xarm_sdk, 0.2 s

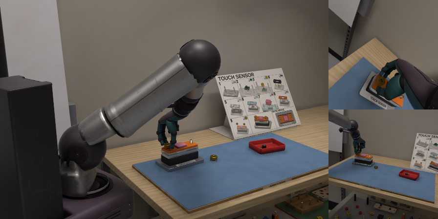R 500 106 102, 1 -1 -100, 24 97 0, 31, tips 15 23 124, 24 69 125, 7 69 126, -10 40 66, -22 39 60. Base. Camera -451 -729 571, 72 64 -26, 66 -75 -1
arm.set_servo_cartesian([499.5, 105.5, 101.8, -179.8, 0.4, 166.3])
arm.set_gripper_position(274)
arm.move_thumb(15.5, 23.5, 124.3)
arm.move_index(24.1, 69.4, 125.1)
arm.move_middle(6.6, 69.5, 125.6)
arm.move_ring(-10.1, 40.4, 66.1)
arm.move_little(-21.6, 38.9, 59.6)
base.move(0.0, 0.0, 0.0)

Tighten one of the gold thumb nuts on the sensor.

arm.set_servo_cartesian([499.5, 104.4, 101.1, -179.9, -0.1, 200.3])
arm.set_gripper_position(276)
arm.move_thumb(15.5, 23.7, 124.2)
arm.move_little(-21.1, 39.3, 59.0)
base.move(0.0, 0.1, 0.0)
